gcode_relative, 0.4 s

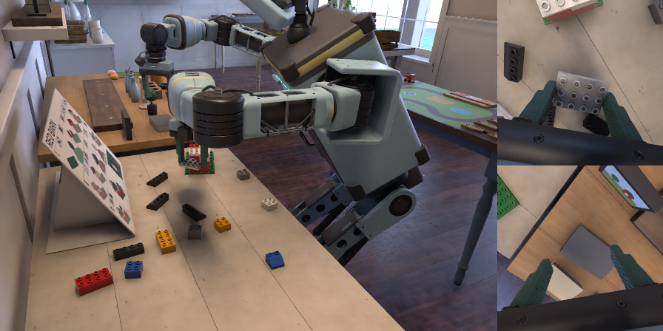R 559 -304 178, 0 0 -100, 95 -32 0, 77. L 443 78 93, 0 0 -100, -86 51 0, 63. Base. Camera 427 1065 561, -13 -89 -44, -99 13 3

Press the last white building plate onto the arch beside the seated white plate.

T2 G91 G1 X-10.8 Y-93.7 Z11.1 A-0.1 B-0.1 C15.4 S52.8
